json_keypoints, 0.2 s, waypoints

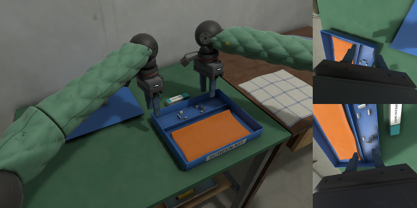R 800 -419 94, -20 2 -98, 98 -7 -20, 40. L 821 -199 96, -26 2 -96, 96 -8 -26, 50. Camera 347 62 608, 64 -37 -67, -51 -86 -2
{"right": {"points": [824.3, -421.7, 211.9, 771.0, -417.3, 100.3, 829.9, -421.7, 88.3]}, "left": {"points": [852.7, -201.4, 212.1, 855.0, -202.3, 87.1, 787.3, -196.6, 105.6]}}

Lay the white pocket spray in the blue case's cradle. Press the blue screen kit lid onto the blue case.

{"right": {"points": [854.1, -393.1, 207.5, 813.2, -390.2, 90.7, 873.2, -394.5, 85.2]}, "left": {"points": [892.6, -173.4, 211.4, 902.4, -174.6, 86.8, 833.7, -168.8, 101.2]}}
